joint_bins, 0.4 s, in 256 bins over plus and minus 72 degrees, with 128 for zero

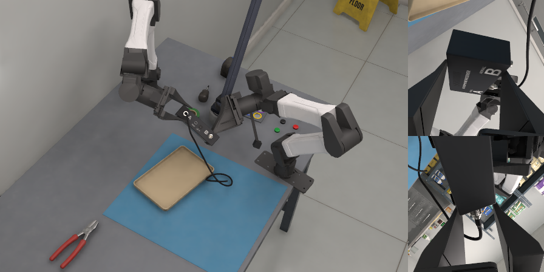R joints 35 2 104 36 19 -13, 243 21 220, -38 89 -26, -79 -16 59, 42. L joints 102 -44 158 7 155 -20, 181 94 144, 81 -54 -22, 50 46 73, 74. Camera 1170 733 1395, -56 -38 -74, -62 79 6

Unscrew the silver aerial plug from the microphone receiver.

134 114 132 126 159 142 142 128 128 128 128 128 128 236
